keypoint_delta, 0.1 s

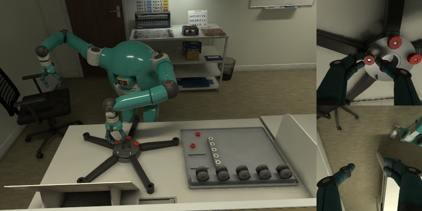R -728 680 1271, 0 100 -1, 100 0 4, 67, tips 0 -43 145, 12 41 147, -12 42 147. L -251 809 850, 0 100 -1, 98 0 -17, 23, tips 0 22 145, 12 -18 147, -12 -17 147. Base. Camera 872, -2 56 83, 100 3 0

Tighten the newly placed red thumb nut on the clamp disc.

R500500500496500500505500500t500500500i500500500m500500500 L500500500482500499519500502t500488496i500507497m500507497 B500500500
